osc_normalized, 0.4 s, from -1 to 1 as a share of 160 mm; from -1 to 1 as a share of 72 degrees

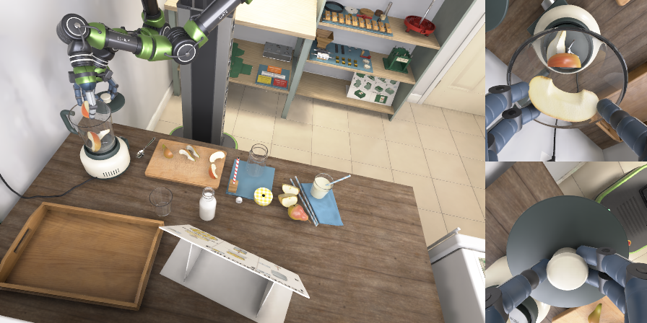R 365 -297 183, 0 0 -100, -86 50 0, 23, tips 0 -21 144, 12 18 146, -12 20 145. L 550 -245 300, 15 -13 -98, 70 71 1, 61, tips 0 40 145, 12 -43 147, -12 -33 146. Base. Camera 1220 289 1010, -63 0 -78, -15 98 12

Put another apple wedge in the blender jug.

[0.000, 0.002, 0.001, 0.000, 0.000, 0.000, 0.87, 0.000, 0.000, 0.000, 0.000, 0.000, 0.000, 0.000, 0.000, 0.000, 0.001, 0.005, -0.051, 0.000, 0.000, 0.000, -0.22, 0.000, 0.076, 0.001, 0.000, -0.069, 0.000, 0.000, -0.100, 0.001, 0.000, 0.000, 0.000]
